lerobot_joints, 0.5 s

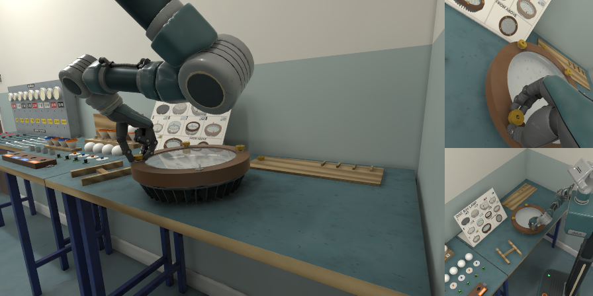R joints 20 43 -70 133 -3 -108 104, 332 -126 101, -1 1 -100, 82 -58 -1, 18, tips 15 30 124, 24 63 125, 6 64 125, -10 43 56, -22 42 51. Torso joints 821. Base. Camera -259 -481 249, 96 21 -21, 21 -98 -5
{"j1.pos": 19.6, "j2.pos": 43.3, "j3.pos": -69.6, "j4.pos": 133.1, "j5.pos": -2.7, "j6.pos": -108.1, "j7.pos": 104.1, "grip.pos": 19, "thumb_x.pos": 14.6, "thumb_y.pos": 30.1, "thumb_z.pos": 123.9, "index_x.pos": 23.9, "index_y.pos": 62.9, "index_z.pos": 125.3, "middle_x.pos": 6.3, "middle_y.pos": 64.2, "middle_z.pos": 125.1, "ring_x.pos": -10.4, "ring_y.pos": 43.0, "ring_z.pos": 55.7, "little_x.pos": -22.1, "little_y.pos": 42.2, "little_z.pos": 50.7, "t1.pos": 821.3, "forward.pos": 0.0, "left.pos": 0.0, "turn_left.pos": 0.0}

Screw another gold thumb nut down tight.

{"j1.pos": 25.1, "j2.pos": 59.7, "j3.pos": -76.5, "j4.pos": 136.9, "j5.pos": 0.6, "j6.pos": -74.8, "j7.pos": 80.6, "grip.pos": 25, "thumb_x.pos": 14.3, "thumb_y.pos": 26.2, "thumb_z.pos": 124.2, "index_x.pos": 23.6, "index_y.pos": 65.8, "index_z.pos": 125.6, "middle_x.pos": 5.4, "middle_y.pos": 67.6, "middle_z.pos": 125.6, "ring_x.pos": -10.2, "ring_y.pos": 42.4, "ring_z.pos": 55.9, "little_x.pos": -21.4, "little_y.pos": 41.3, "little_z.pos": 51.1, "t1.pos": 820.9, "forward.pos": 0.2, "left.pos": 0.0, "turn_left.pos": 0.0}
